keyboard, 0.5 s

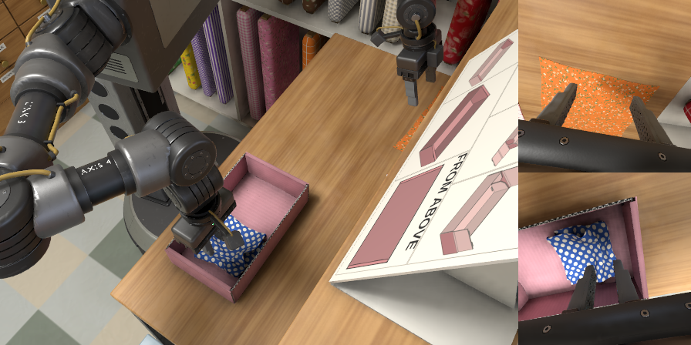R -145 797 390, 1 100 1, -58 1 -82, 25. L 299 806 751, 22 97 -15, 60 -1 80, 73. Base. Camera 887, -6 83 56, 100 8 0

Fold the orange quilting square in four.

R> d3 r23 w27 e2 z16
